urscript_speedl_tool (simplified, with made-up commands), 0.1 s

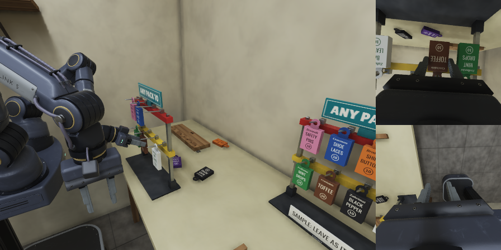R -208 336 354, 0 100 0, -84 0 -54, 40. L -225 406 798, 73 50 47, -54 0 84, 50. Base. Camera 559, -1 38 92, 100 2 0

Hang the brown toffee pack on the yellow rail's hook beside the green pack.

right: speedl(in_tool([0.000, 0.000, 0.000, 0.00, 0.00, 0.00]), a=5)
right: rq_move(162)
left: speedl(in_tool([0.002, 0.002, -0.006, 0.00, 0.00, 0.00]), a=5)
left: rq_move(104)
set_base([0.000, 0.000, 0.00])
